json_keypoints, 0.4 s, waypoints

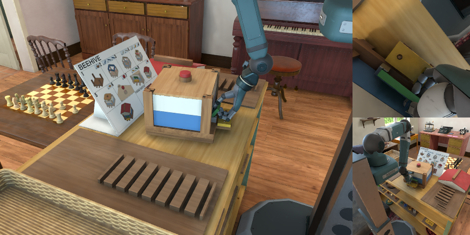R 440 73 100, 91 13 -39, -40 3 -92, 6, tips 18 53 118, 23 71 100, 5 77 106. Base. Camera 192 964 611, 35 -77 -53, -91 -42 0
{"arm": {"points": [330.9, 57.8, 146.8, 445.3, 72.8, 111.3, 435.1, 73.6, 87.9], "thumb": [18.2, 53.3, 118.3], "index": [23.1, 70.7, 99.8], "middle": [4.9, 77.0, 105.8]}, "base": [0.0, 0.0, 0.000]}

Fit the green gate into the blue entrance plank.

{"arm": {"points": [330.9, 58.4, 146.5, 447.7, 72.8, 116.4, 432.8, 74.0, 82.3], "thumb": [17.6, 41.0, 123.9], "index": [23.1, 70.6, 99.8], "middle": [4.9, 76.0, 105.8]}, "base": [0.2, 0.0, 0.000]}
